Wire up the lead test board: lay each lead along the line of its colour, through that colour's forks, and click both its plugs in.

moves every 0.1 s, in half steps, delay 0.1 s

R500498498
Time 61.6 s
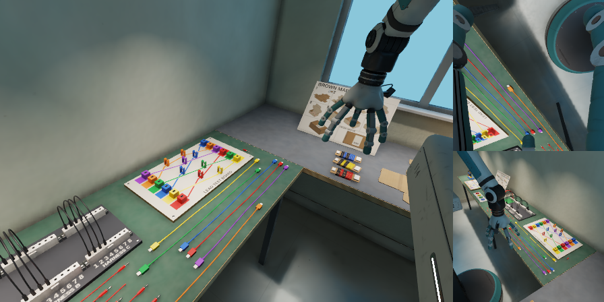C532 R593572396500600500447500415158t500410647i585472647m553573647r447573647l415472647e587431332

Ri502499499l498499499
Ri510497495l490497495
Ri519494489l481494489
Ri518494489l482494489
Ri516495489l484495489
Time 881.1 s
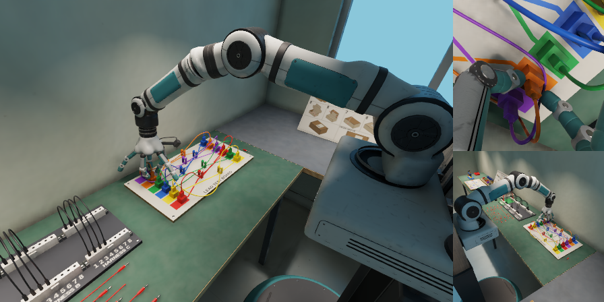C532 R436636419502599487424494436091t500479645i612463629m511523649r433592631l446483647e512520386

Rm505501499
hold
Rm501500499
hold
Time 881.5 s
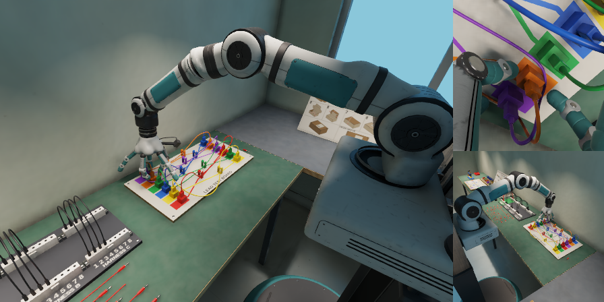C532 R436636419503599487424494436101t500469646i612463629m517525647r433592631l446483647e512520386

hold
R504490500
R504482500
R502470500
R502460498
R502448500
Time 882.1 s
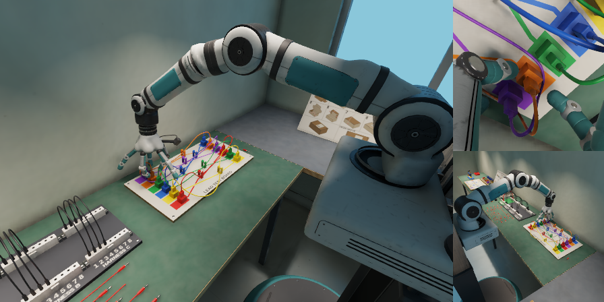C532 R436633419502599487424494436101t500469646i612463629m517525647r433592631l446483647e512517386

R504442498
R511432495
R515426492
R517426492
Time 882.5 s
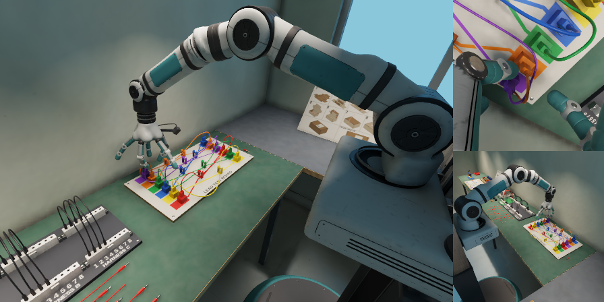C532 R437621418502599487423493436101t500469646i612463629m517525647r433592631l446483647e515508385

R517434492
R511458495
hold
hold
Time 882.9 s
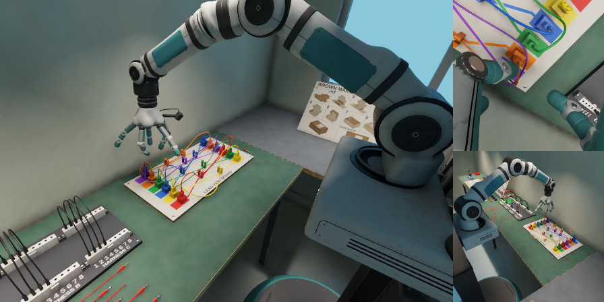C532 R439607416502599487424493436101t500469646i612463629m517525647r433592631l446483647e519498382

R502498500
Rt500511501i499501501m496494501r504495506l512503500
Rt500508504i488504509r506491508l506502503
Rt500509502i485505511m496494501r509487510l507502503
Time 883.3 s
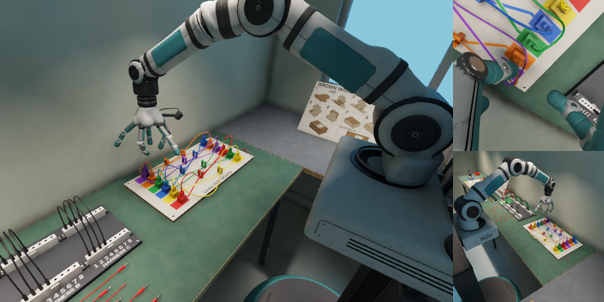C532 R439607416502599487424494436099t500471647i612464629m517524647r433592632l448483647e518498382

Rt500512498i485505510m496494500r509487509l507502502
Ri484505509m496494500r510487508l507502502
Rt500507498i484505508m495493499r510486507l507502502
Ri484505507m495493498r510486506l507502502
